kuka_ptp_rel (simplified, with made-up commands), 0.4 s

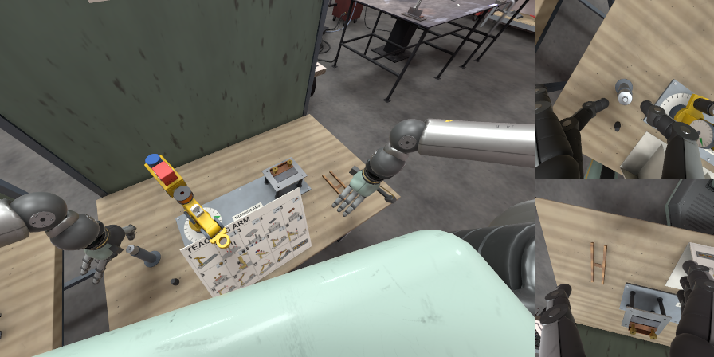R joints 104 83 -129 126 -64 -22 8, 375 -420 216, 15 -8 -99, -48 86 -14, 126, tips 0 -86 138, 23 85 140, 0 85 140, -23 84 140. L joints 94 67 -124 121 -63 -29 -85, 420 381 193, 19 18 -97, 69 -72 0, 45, tips 0 32 145, 23 -102 129, 0 -31 146, -23 -103 129. Torso joints 931. Base. Camera 122 -20 834, 54 -16 -83, -28 -96 0

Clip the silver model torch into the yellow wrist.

R: PTP_REL {A1 0.01, A2 0.11, A3 0.00, A4 0.11, A5 -0.02, A6 -0.08, A7 -0.01}
L: PTP_REL {A1 -5.53, A2 -2.33, A3 -0.82, A4 -4.25, A5 6.32, A6 -2.43, A7 -2.93}
L: GRIP(24.1)
L: SET_thumb({thumb_x 0.0, thumb_y -12.5, thumb_z 0.0})
L: SET_middle({middle_x 0.0, middle_y 11.6, middle_z -0.1})
